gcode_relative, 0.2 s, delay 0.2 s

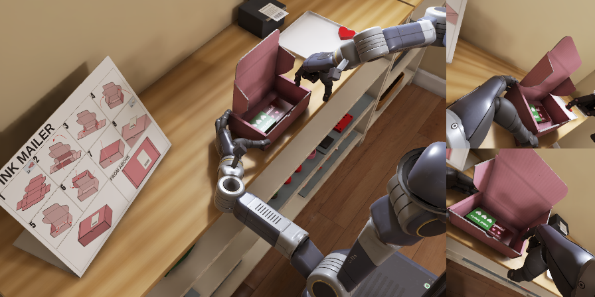R 471 -119 898, 0 0 -100, 100 -1 0, 50, tips 15 2 124, 15 91 126, 6 43 74, -10 40 66, -22 39 59. L 548 66 851, -4 -97 -22, -100 6 -6, 96, tips 15 22 118, 21 -115 119, 4 -112 122, -13 -110 120, -29 -106 101. Base. Camera 87 763 1816, 38 -49 -79, -78 -63 1

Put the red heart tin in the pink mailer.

T1 G91 G1 X7.4 Y-46.7 Z-1.3 A0.0 B0.0 C0.0 S50.0
T2 G91 G1 X-0.1 Y-0.3 Z0.1
